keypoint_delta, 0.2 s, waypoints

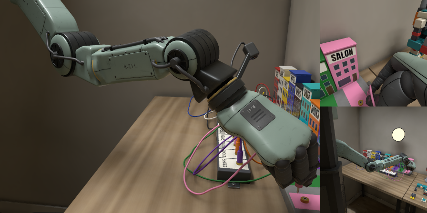R 223 244 438, 46 85 25, 43 4 -90, 0, tips 18 45 149, 22 69 151, 8 54 76, -14 51 67. Base. Camera 330, 0 28 96, 100 1 0

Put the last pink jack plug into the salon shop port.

R499510500502499500502499500t503515496i503482493m500500500r500500500 B500500500
